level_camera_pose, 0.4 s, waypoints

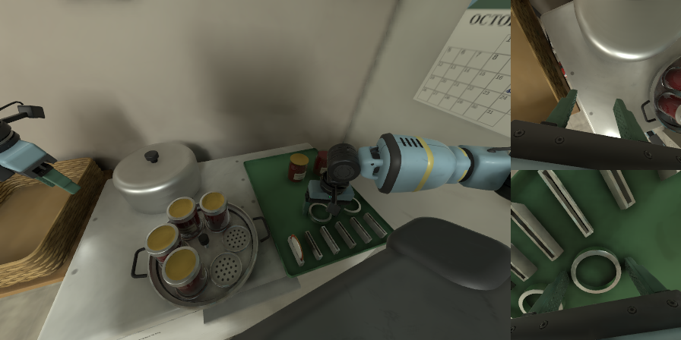R 207 479 324, 0 100 1, -100 0 8, 88. L -440 295 273, 4 99 17, 95 1 -31, 58. Base. Camera 497, 0 68 74, 100 0 0
R552620331500600501400500508088 L390574318504599517595501469058 B500500500

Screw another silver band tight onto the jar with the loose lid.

R552620331500600500400500508061
